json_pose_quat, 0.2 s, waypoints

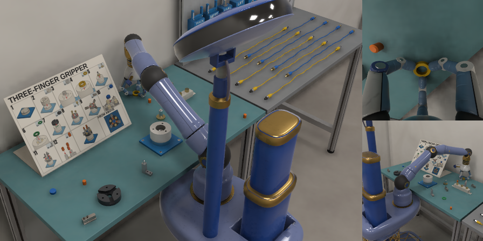R 636 -161 2, 0 0 -100, 100 3 0, 30, tips 0 -24 132, 19 11 132, -20 11 132. Base. Camera -679 967 1170, 54 -58 -61, -73 -68 1
{"arm": {"position": [0.636, -0.161, 0.002], "rotation": [0.001, 0.695, 0.719, 0.001], "gripper": 0.030, "thumb": [0.000, -0.024, 0.132], "index": [0.019, 0.011, 0.132], "middle": [-0.020, 0.011, 0.132]}, "base": [0.000, 0.000, 0.000]}

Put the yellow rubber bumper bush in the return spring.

{"arm": {"gripper": 0.016, "thumb": [0.000, -0.022, 0.132], "index": [0.017, 0.010, 0.131], "middle": [-0.017, 0.010, 0.131]}}
